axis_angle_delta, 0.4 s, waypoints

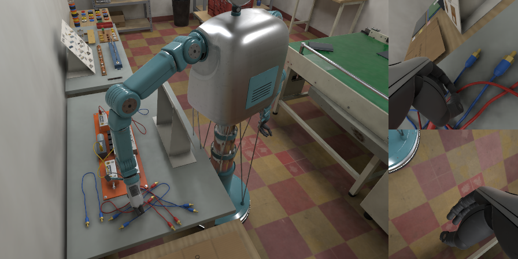R -21 -415 603, -68 -22 -70, 73 -11 -67, 25, tips 15 27 124, 21 67 125, 4 67 126. L -98 604 804, 0 0 -100, 98 -17 0, 0, tips 18 -38 107, 19 -52 109, 7 -44 74. Base. Camera -698 800 1795, 57 -48 -67, -63 -78 2

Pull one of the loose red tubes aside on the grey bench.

right position: 0.0 0.0 0.0; gripper: 2.5; thumb: 0.0 0.0 0.0; index: 0.0 0.0 0.0; middle: 0.0 0.0 -0.1
left gripper: 0.0; thumb: 0.1 -0.7 -0.4; index: 0.2 0.7 -0.5; middle: 0.0 0.0 -0.5
base: 0.0 0.0 0.0
